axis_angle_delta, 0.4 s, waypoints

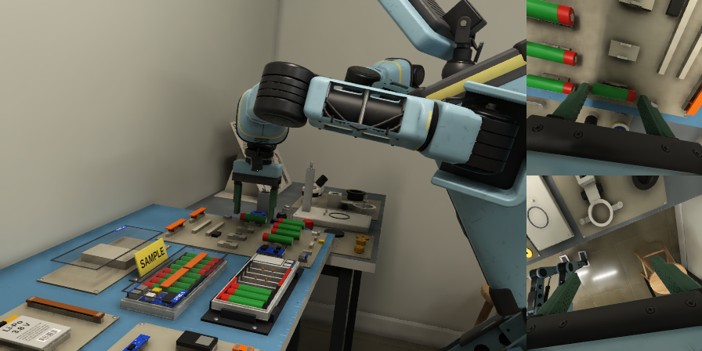R 305 -546 205, 0 0 -100, 0 -100 0, 110. L 542 83 35, 0 0 -100, 99 14 0, 75. Base. Camera 80 1151 341, 38 -91 -18, -91 -40 9

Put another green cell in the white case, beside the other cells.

left position: 0.0 0.0 0.0; rotation: -0.01 0.04 -1.00 0.1; gripper: 5.9
base: 0.0 0.0 0.0
